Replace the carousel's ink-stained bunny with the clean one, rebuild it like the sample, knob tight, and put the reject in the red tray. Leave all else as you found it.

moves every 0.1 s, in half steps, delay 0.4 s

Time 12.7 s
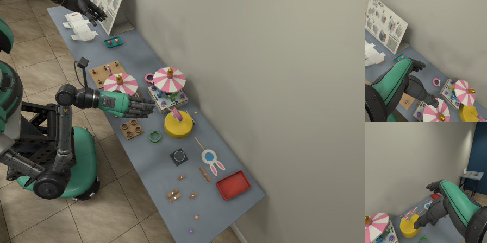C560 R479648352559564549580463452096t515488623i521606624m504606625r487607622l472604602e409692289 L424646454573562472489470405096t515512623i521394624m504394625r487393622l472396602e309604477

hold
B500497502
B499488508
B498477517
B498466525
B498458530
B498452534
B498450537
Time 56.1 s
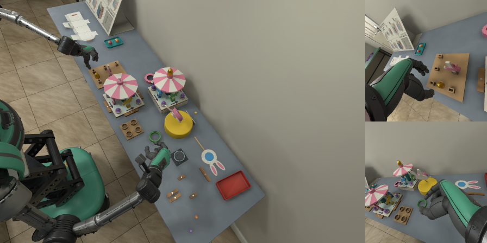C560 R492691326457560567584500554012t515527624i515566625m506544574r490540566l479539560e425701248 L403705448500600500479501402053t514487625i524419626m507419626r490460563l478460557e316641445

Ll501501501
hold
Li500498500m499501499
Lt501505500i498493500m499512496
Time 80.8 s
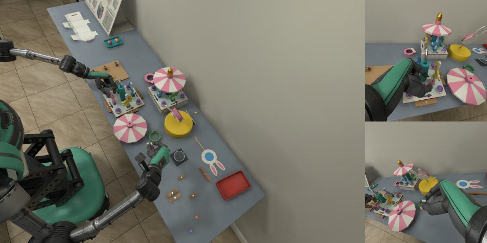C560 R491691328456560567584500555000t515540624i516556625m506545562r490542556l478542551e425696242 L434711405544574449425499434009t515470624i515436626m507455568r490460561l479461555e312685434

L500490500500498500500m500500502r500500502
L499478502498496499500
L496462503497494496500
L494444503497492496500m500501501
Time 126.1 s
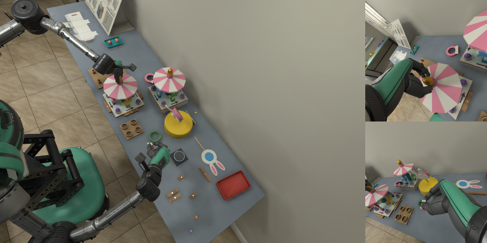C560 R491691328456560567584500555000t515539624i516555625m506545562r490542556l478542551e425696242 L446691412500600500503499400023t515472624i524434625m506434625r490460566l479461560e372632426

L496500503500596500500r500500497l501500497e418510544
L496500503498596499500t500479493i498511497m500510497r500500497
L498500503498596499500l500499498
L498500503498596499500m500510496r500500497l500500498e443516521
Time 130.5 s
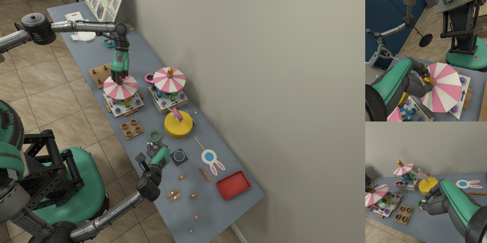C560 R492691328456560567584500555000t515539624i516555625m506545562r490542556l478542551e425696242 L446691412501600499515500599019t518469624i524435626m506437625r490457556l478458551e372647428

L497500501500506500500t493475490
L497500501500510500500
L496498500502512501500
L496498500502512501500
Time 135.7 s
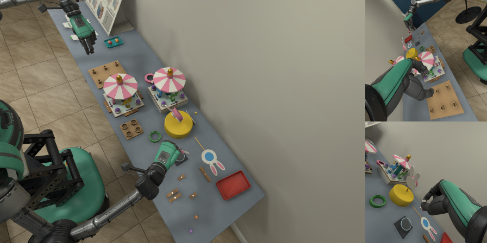C560 R511691325533581548527443578000t516539624i516555625m506545562r490542556l478542551e425698244 L403674442500600500430500572044t515483624i523424625m507423625r490460566l478461559e310644444

R510500499496496482500 L452498533502466501500
R504500500499498490500 L461498524502474501500
L475500516500484500500
L488500509500492500500
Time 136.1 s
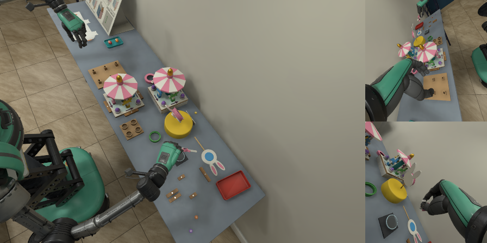C560 R516691325548574547511442581000t516539624i516555625m506545562r490542556l478542551e424699245 L392674449500600500415500552044t515483624i523424625m507423625r490460566l478461559e299645441

hold
hold
hold
hold
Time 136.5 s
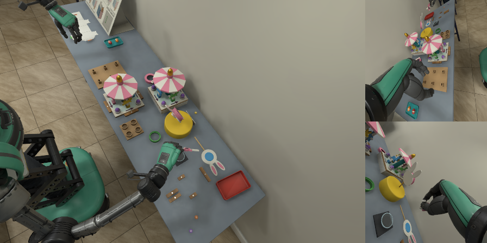C560 R517691324552571546506443582000t516539624i516555625m506545562r490542556l478542551e424699246 L385674454500600500407500537044t515483624i523424625m507423625r490460566l478461559e289646436

hold
B503495500
B509483500
B517470500
B523459500
B527452500
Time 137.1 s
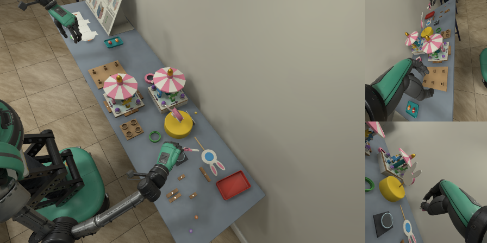C560 R517691324552572546506443582000t516539624i516555625m506545562r490542556l478542551e425699246 L385674454500600500407500536044t515483624i523424625m507423625r490460566l478461559e290646436

R506504497 B528450500
B527453500
L495500502 B523459500
B517468500
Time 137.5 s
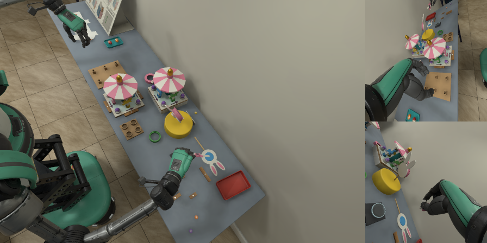C560 R531691317552572546506443582000t516539624i516555625m506545562r490542556l478542551e435699240 L399674446500600500407500536044t515483624i523424625m507423625r490460566l478461559e301646430

B511481500
Rt500511497 B504493500
hold
hold
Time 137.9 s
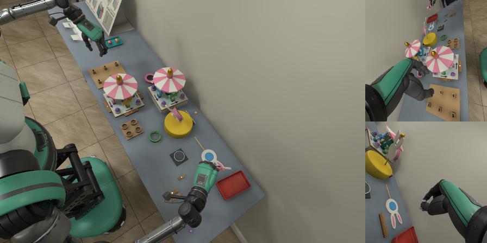C560 R552692306552572547506443582000t516539624i516555625m506545562r490542556l478542551e456699228 L420674435499600501407499536044t515483624i523424625m507423625r490460566l478461559e322646419

hold
hold
hold
hold
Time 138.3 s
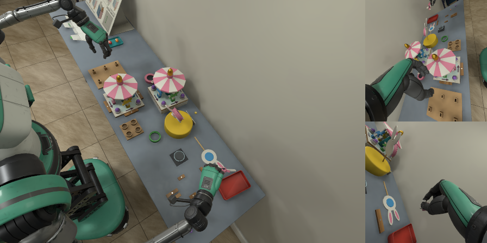C560 R554691304552572546506443582000t515539625i516555625m506545562r490542556l478542551e461699225 L422674434500600500407500536044t515483624i523424625m507423625r490460566l478461559e327646416

hold
hold
hold
R515502497
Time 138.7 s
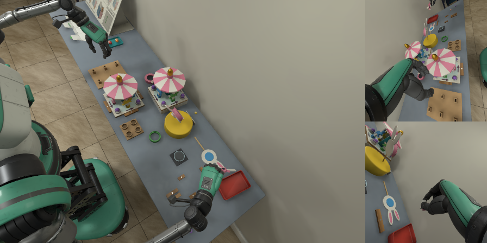C560 R555691304552572546506443582000t515539625i516555625m506545562r490542556l478542551e461699226 L423674433500600500407500536044t515483624i523424625m507423625r490460566l478461559e326646416

R531504494
R555508492
R576514492
R581522490
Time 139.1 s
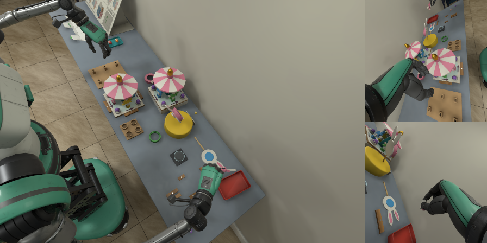C560 R555691304552572546506443582000t515539625i516555625m506545562r490542556l478542551e461699226 L422674433500600500407500536044t515483624i523424625m507423625r490460566l478461559e326646416

R575534489
R555550492
R535562494
R520570497
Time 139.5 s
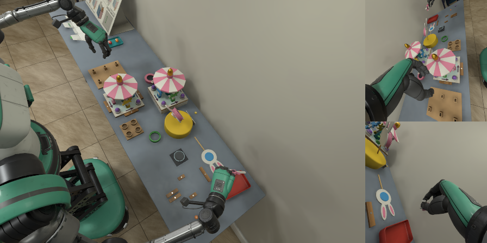C560 R568694302552572547506443582000t515539625i516555625m506545562r490542556l478542551e468697231 L422674433500600500407500536044t515483624i523424625m507423625r490460566l478461559e326646416

R513570498
R508554498
R504532497
R501514498
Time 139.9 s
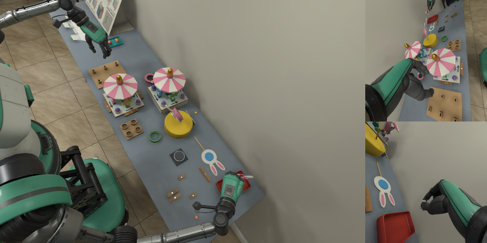C560 R579706301552572547506442582000t515539625i516555625m506545562r490542556l478542551e475694240 L423674433500600500407500536044t515483624i523424625m507423625r490460566l478461559e326646416

hold
hold
hold
hold
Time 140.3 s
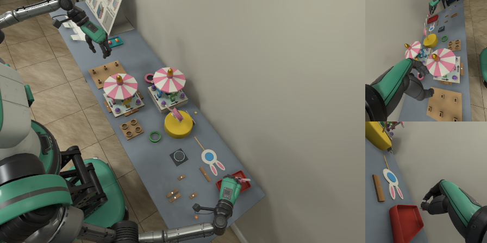C560 R580716301552572547506443582000t515539625i516555625m506545562r490542556l478542551e475695244 L423674433500600500407500536044t515483624i523424625m507423625r490460566l478461559e326646416

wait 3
R501498498
hold
Rt501512496
hold
R499504502
R497512505
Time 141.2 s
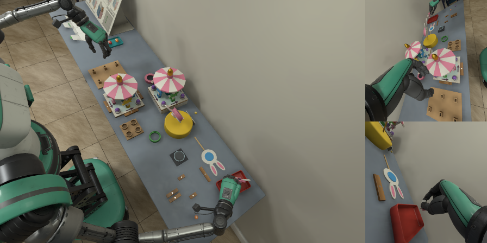C560 R580716300552572546506443582000t515539625i516555625m506545562r490542556l478542551e475695244 L423674433500600500407500536044t515483624i523424625m507423625r490460566l478461559e326646416

R497522510
R496532511
R497536510500498500500
R500534504
R500524500
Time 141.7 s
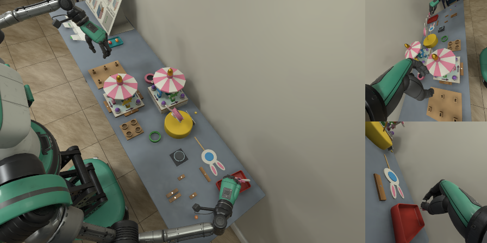C560 R580717301552572546506443582000t515539625i516555625m506545562r490542556l478542551e475695244 L423674433500600500407500536044t515483624i523424625m507423625r490460566l478461559e326646416

R499516502
R500510500t501506498i501495498
R500504500t499500500i500499500
Rt500499500i500501500
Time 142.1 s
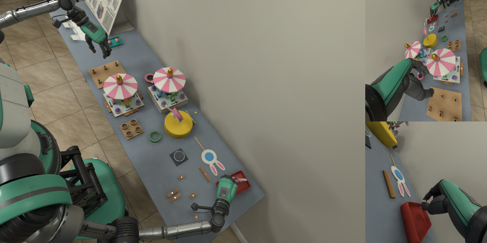C560 R580725303552572547505443582000t515539625i516555625m506545562r490542556l478542551e475696248 L423674433500600500407500536044t515483624i523424625m507423625r490460566l478461559e326646416

Rt500498500i500501500
Rt500498500i500502500
Rt500497500i499503500
Rt500491500i499508500m500499504r500500503l501498502
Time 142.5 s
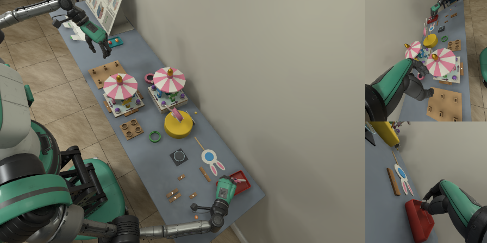C560 R580727303552572547505443582000t515539625i516556626m506545562r490542556l478542551e475696248 L423674433500600500407500536044t515483624i523424625m507423625r490460566l478461559e326646416

Ri499508500r500499504l500499503
Ri499505500m500499508r500497504l501498505
Rm500500505r500499505l500499504
Rm500500504r500499505
